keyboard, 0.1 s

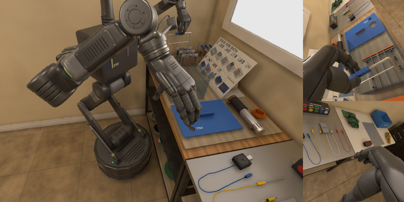R 70 291 313, 0 100 0, 79 0 -62, 96, tips 15 -12 123, 21 106 124, 4 106 125, -13 107 122, -28 104 102. L 205 369 1120, 0 100 1, -36 -1 93, 7, tips 15 -35 124, 24 -56 126, 7 -57 125, -10 -43 56, -22 -42 51. Base. Camera 719, 2 66 75, 100 -4 0

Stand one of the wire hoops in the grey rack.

L> a2 f23 s3 e2 x7
